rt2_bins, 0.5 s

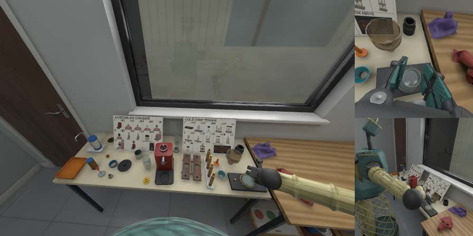R 638 -314 134, 61 -10 -78, -16 -99 0, 41. Base. Camera 134 24 842, 76 23 -60, 29 -96 0

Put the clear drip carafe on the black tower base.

0 130 128 126 128 128 128 181 128 128 128
